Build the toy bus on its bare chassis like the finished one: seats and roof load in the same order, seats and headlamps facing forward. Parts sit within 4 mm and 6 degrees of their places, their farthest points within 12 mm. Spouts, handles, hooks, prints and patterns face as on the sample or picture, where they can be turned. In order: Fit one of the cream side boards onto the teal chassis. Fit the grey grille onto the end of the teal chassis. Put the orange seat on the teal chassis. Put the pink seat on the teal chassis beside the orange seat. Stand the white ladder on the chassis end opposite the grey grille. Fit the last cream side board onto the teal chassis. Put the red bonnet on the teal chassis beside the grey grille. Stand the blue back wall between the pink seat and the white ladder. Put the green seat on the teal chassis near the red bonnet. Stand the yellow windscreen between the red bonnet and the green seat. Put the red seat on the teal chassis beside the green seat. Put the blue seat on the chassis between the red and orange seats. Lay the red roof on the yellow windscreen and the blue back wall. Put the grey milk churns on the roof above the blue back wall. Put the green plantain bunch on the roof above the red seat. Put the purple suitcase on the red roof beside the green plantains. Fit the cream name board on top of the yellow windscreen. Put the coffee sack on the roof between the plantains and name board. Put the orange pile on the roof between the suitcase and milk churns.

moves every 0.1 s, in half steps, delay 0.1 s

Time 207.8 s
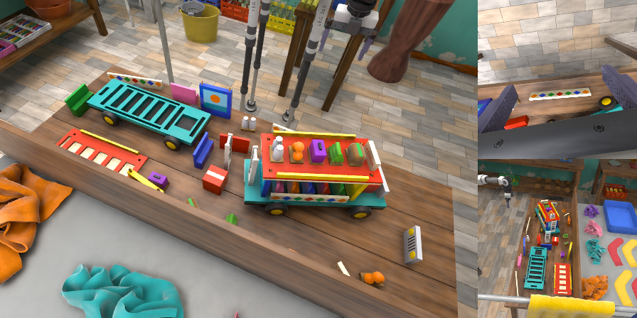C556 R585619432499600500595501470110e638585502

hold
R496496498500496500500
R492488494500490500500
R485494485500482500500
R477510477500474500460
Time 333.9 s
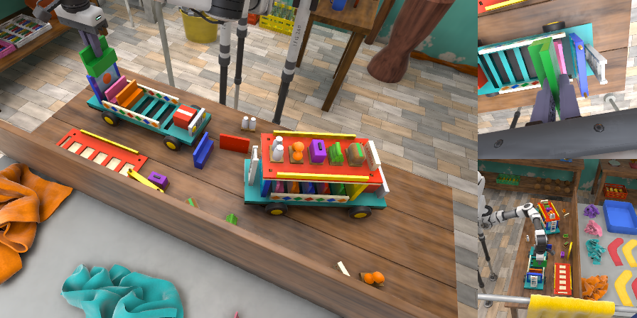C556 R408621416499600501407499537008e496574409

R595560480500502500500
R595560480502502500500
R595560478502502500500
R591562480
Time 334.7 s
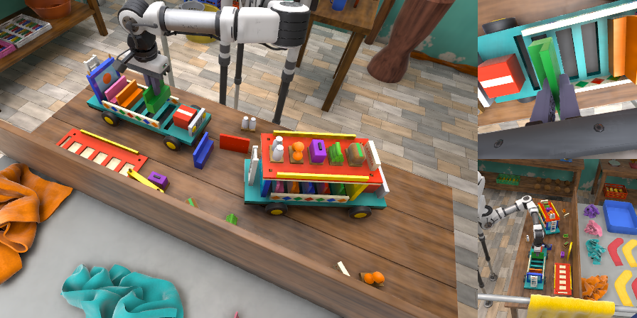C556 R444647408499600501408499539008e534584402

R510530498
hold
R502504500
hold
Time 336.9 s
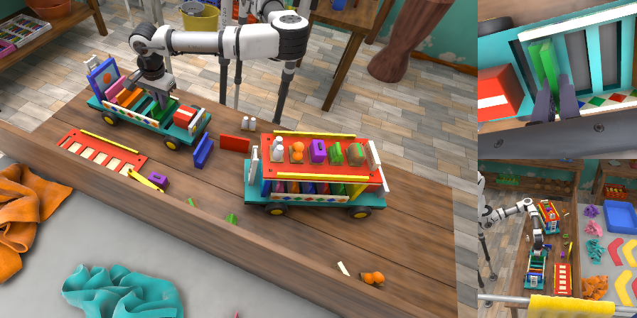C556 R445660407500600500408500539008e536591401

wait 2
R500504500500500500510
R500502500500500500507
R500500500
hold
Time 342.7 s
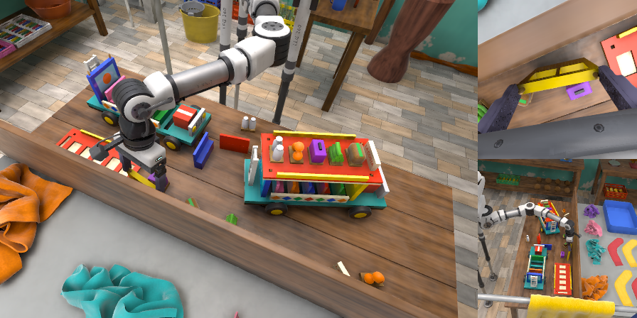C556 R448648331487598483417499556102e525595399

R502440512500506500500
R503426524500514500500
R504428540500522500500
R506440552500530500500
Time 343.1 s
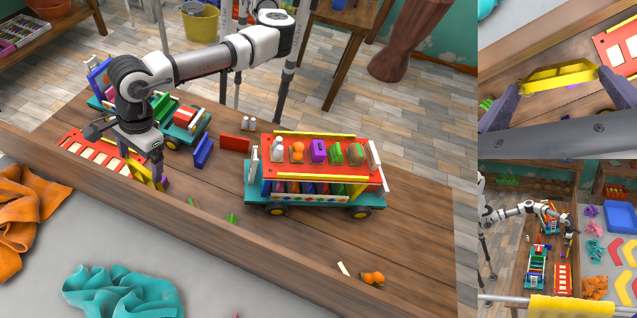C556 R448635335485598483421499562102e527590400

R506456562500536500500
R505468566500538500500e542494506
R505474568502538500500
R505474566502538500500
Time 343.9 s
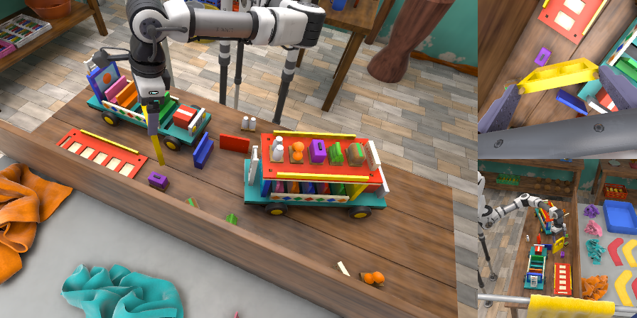C556 R451621362479597492464500593102e543584404

R505478566500538500500
R505482566500536500500
R505486568500536500500
R507490568502538500500
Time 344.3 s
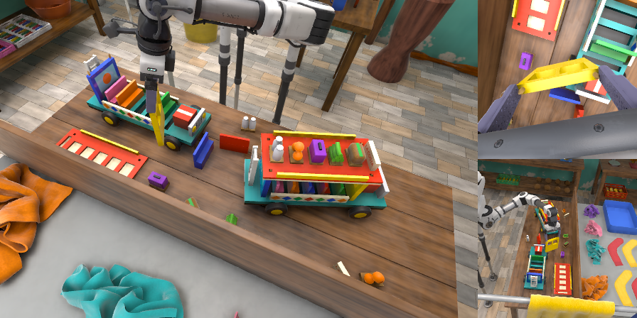C556 R452617376477597497490500600102e548583405

R507496568502538500500
R507500566500538500500
R505504564500536500500
R506508560500534500500
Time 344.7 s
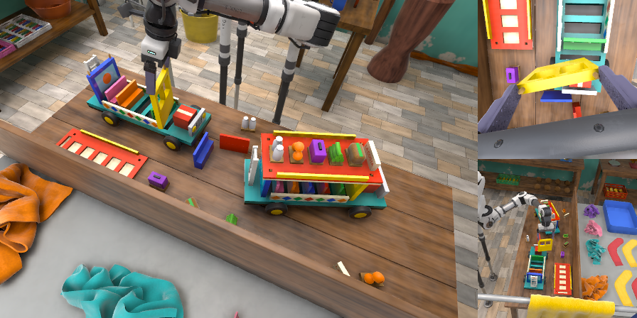C556 R454616391477597503518501598102e552585406

R504522550500528498500
R504536540500522500500
R501550528502514500500
R501556516502510500500
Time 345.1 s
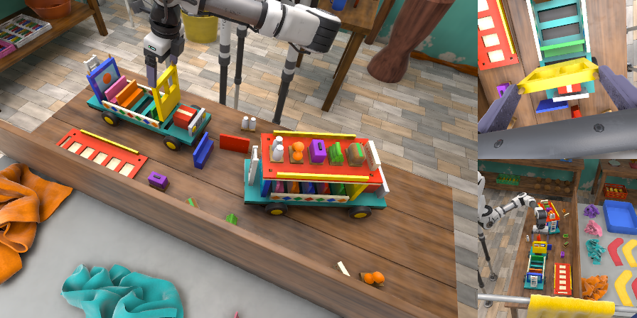C556 R455622401479597507536501593102e554588406

R500546508
R500530504500502500500
hold
R500504500
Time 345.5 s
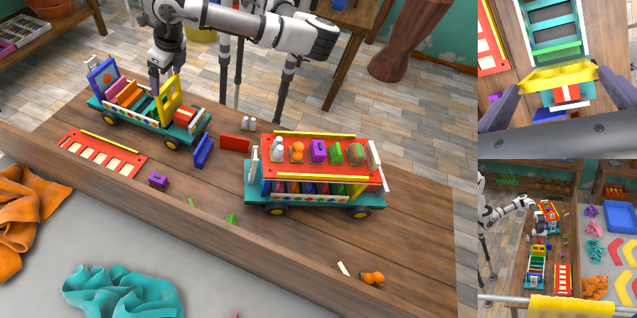C556 R455630402479597509539500592102e555594405

hold
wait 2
R502504500
R504508502500500498500
R504510502
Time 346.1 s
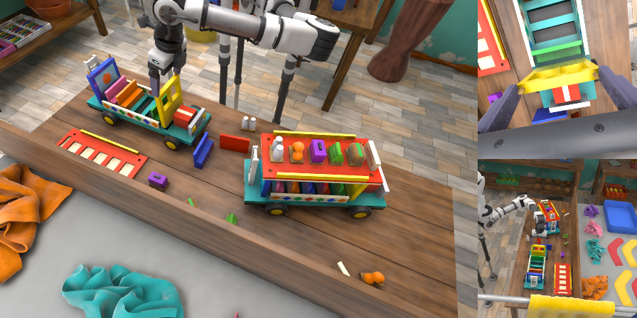C556 R455631402479597509539500592102e555594405

R502508500
R500508500
R500508500
R500508500
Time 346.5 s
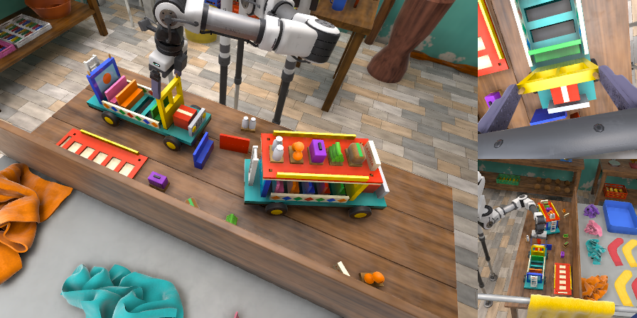C556 R455633403480598509539500592102e555595405

R500510500
R500512500
R500514500
R500514500
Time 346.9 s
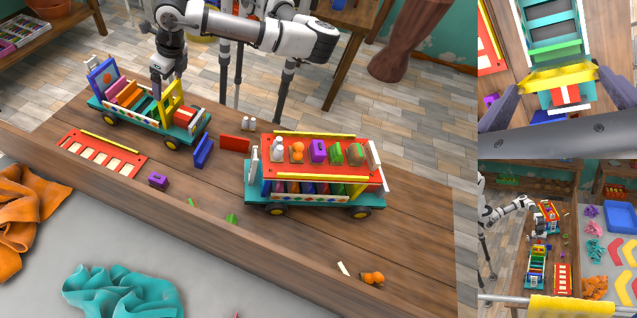C556 R455635402480598508539500592102e556596405

R500516500
R500514502
hold
hold
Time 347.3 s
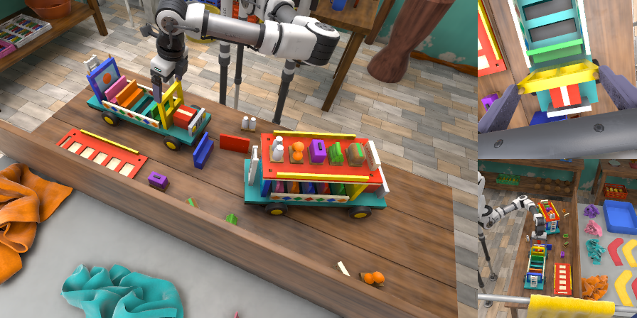C556 R455636402480598508539500592102e556597405

R500502500500502500510
R500500500
hold
hold
hold
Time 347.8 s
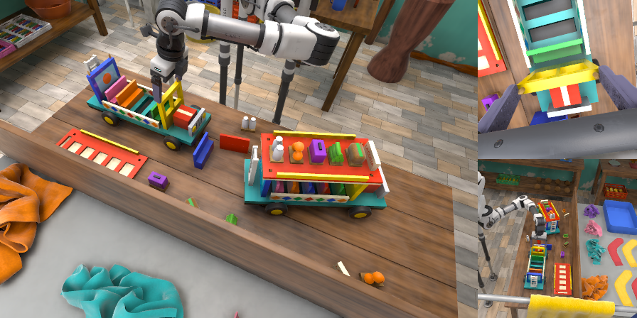C556 R455636402480598508540500592106e556597405

hold
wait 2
R506486498500498498500
R514474495
R531474487498496496500
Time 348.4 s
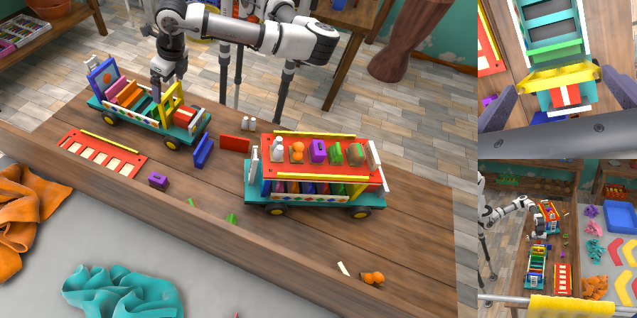C556 R455636402480598508540500592110e556596405

R545488482498494494460
R563510474496492494460e545508520
R577532469496490492460
R585548465496490490460
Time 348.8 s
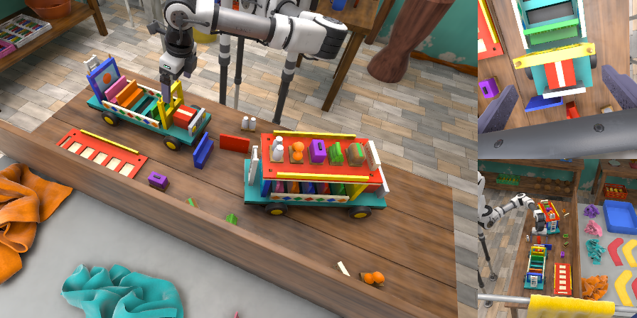C556 R464633399483598506536500593102e562595408

R587552465498490488460
R587554465498490488460
R587554465496488490460
R585552465496488490460
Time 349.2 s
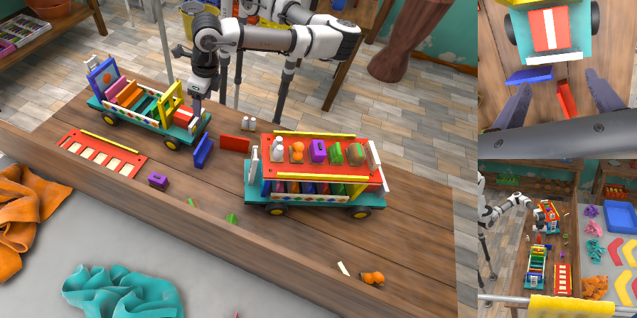C556 R483644391490599503529500596069e574599415

R581548469496490490468
R567544475498492490500
R551536480498494492500
R535526485
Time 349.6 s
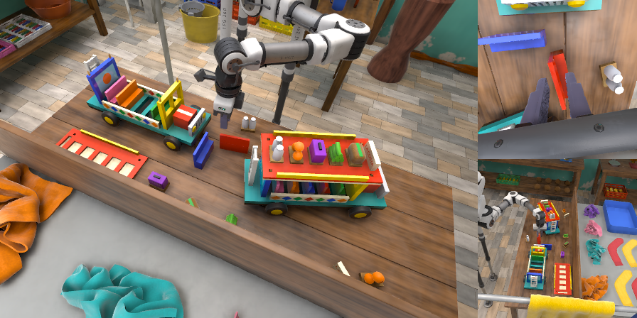C556 R499654385497600501522500598023e583602422

R522518491500498498500
R510508496500498498500
R502502498
hold
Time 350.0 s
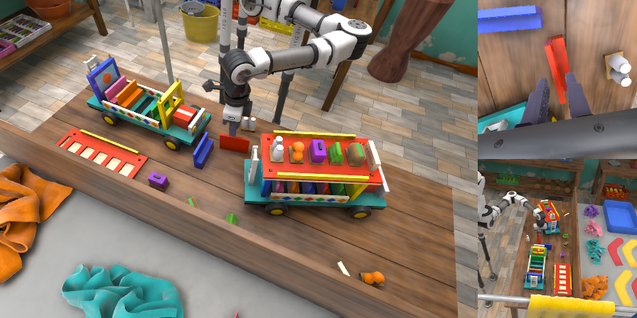C556 R504658383499600501519500598023e586603424

R500500500
R500502500
R504514498
R506526494
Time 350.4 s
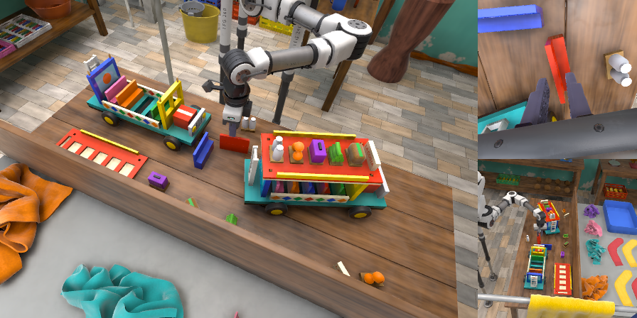C556 R504659382500600500520500598023e585603424

R506540494
R504548496
R502544498e502530502
R500536500
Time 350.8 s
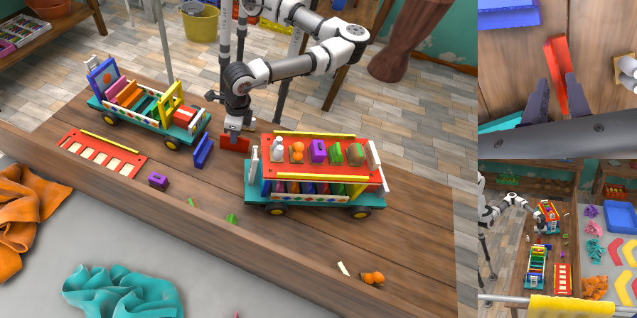C556 R506667381500600500520500598023e586607424

R500526500
R500516500
R500506500
R500502500
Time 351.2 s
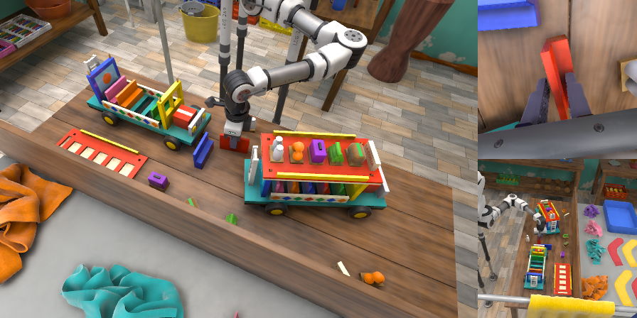C556 R506672381500600501519500598023e586610424

hold
R500500500498500502477
hold
R500500500500500500500
hold
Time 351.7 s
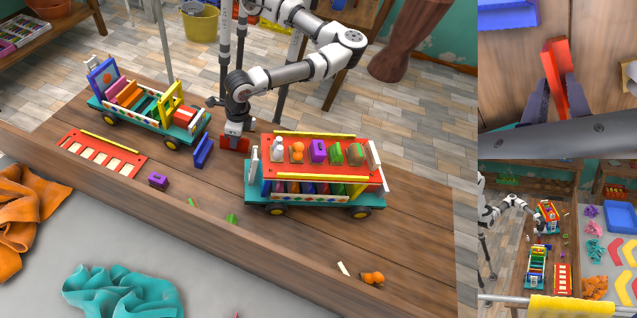C556 R506672382499600499519501598018e586611425

hold
hold
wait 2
R500482500500502500500
R496462502
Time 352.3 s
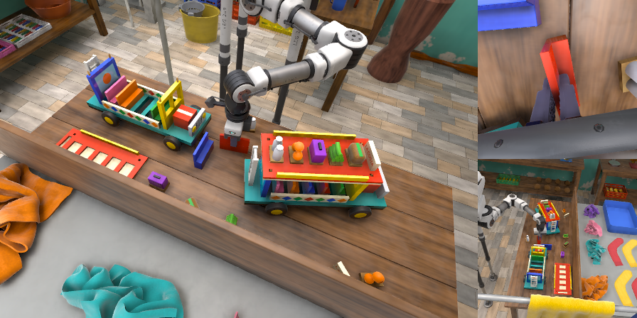C556 R506672382499600500519500598008e586611425

R488436506500508500500
R478420509500516500500
R465408513500526500500
R455404518500534500500
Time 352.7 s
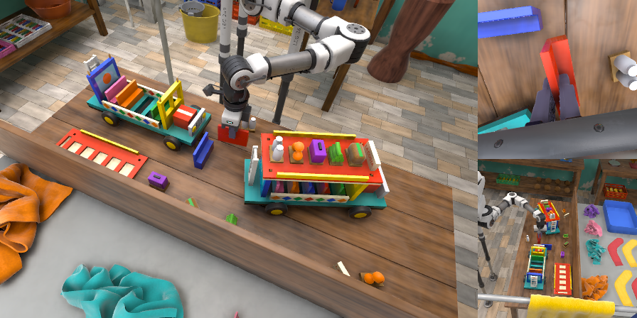C556 R503660382499600500526501597008e585604423

R449406520500538500500
R449412522500538500500
R447424522500538500500
R447436522500538500500e457458478
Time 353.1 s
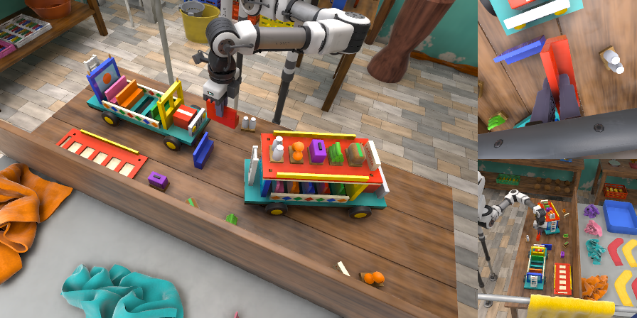C556 R493641387499600499550501587008e578594419

R447446520502538500500e457446484
R447448520500538500500
R447450522500538500500
R447452522500538500500
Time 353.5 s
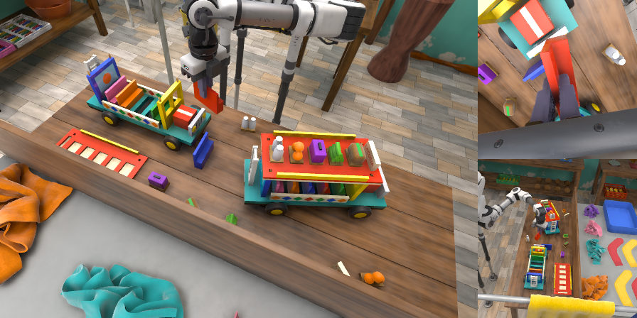C556 R482628391499600500572501569008e569585415

R449456520500536500500
R449460520500538500500
R447472520500538500500
R447482522500538500500
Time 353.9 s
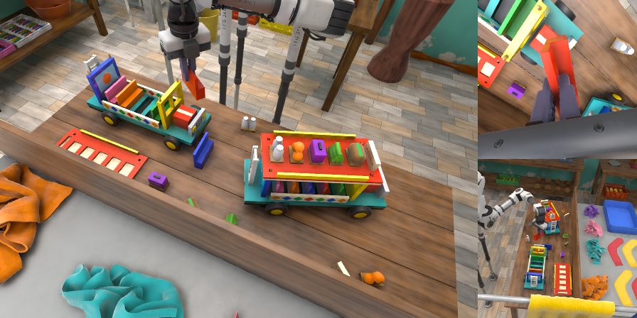C556 R471619396499600500588501547008e559581410

R447492522500538500500
R447496522500538500500
R447500520500538500500
R447500520500538500500
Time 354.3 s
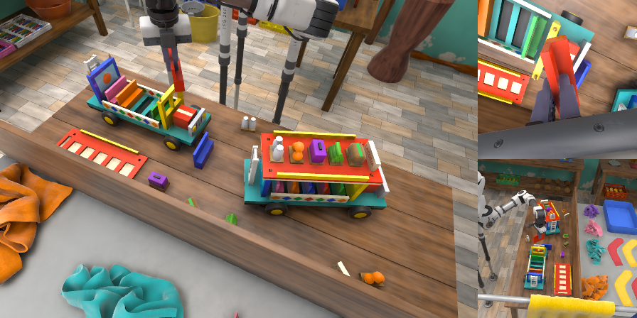C556 R460616400499600500598501521008e548580406

R447502522500538500500
R447506522500536500500
R451520520500534500500e460488496
R455536518500532502500e468484501
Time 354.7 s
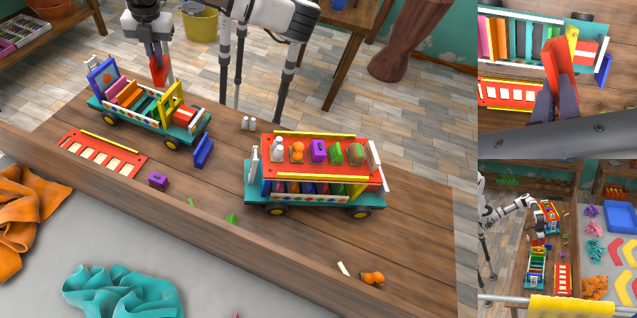C556 R449617405500600500600500493008e537581403

R459560516500530502500e470512493
R461582514500528500500
R467596513500524500500
R474596511500518500500
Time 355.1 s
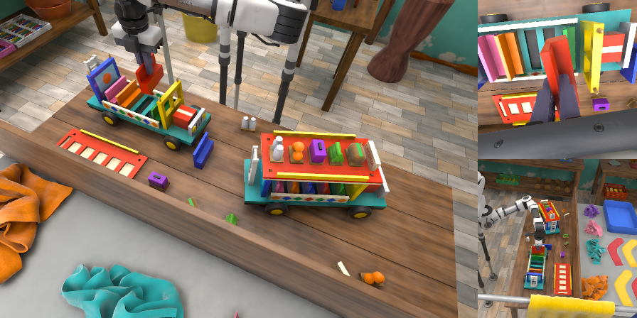C556 R440628408499600500596501471008e530583402

R482584509500512502500
R490568506500508502500
R496548502
R498530502500502500500
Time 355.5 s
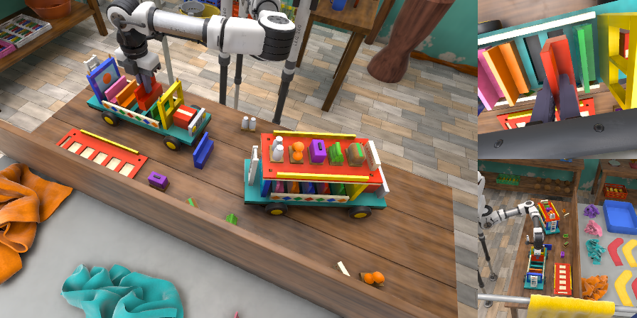C556 R436646410499600500592501461008e527592400

R498512500
R500504500
hold
hold
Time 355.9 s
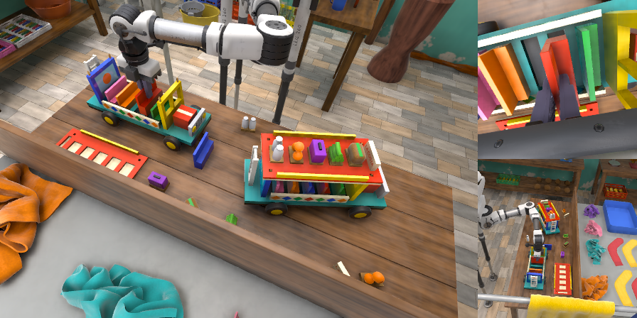C556 R435651410499600500592501461008e526594399

hold
R500504502
R500508502
R500512502
R500512502
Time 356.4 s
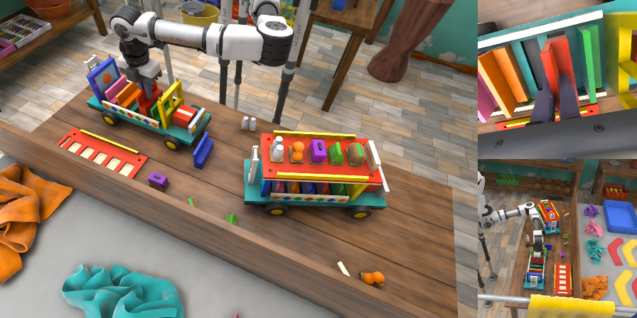C556 R435652411499600500592501461008e526595399

R500510502
R500510502
R500510502
R500512502
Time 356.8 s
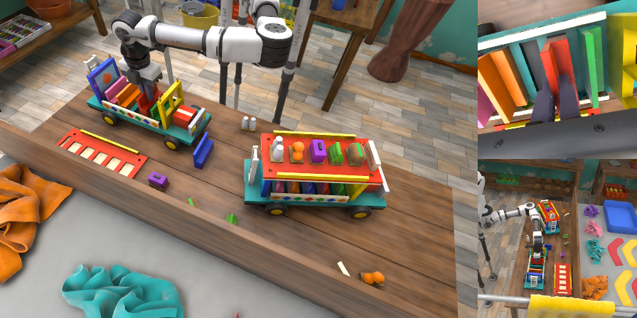C556 R435654411499600500592501461008e526596399

R500512502
R500510502
R500508500
R500508500
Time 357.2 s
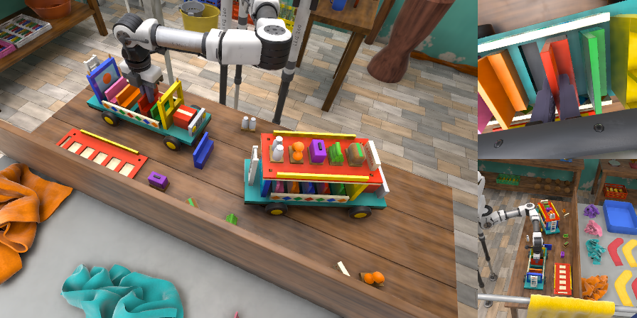C556 R435656411499600500592501461008e526597399

R500508500
R500510500
R500512500
R500514500
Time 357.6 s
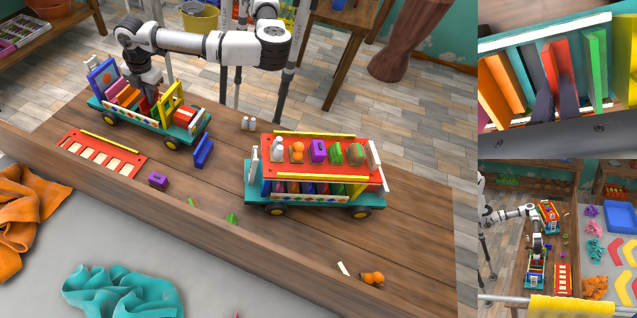C556 R436658411499600500592501461008e526598399

R500514502
R500516502
R500514502
hold
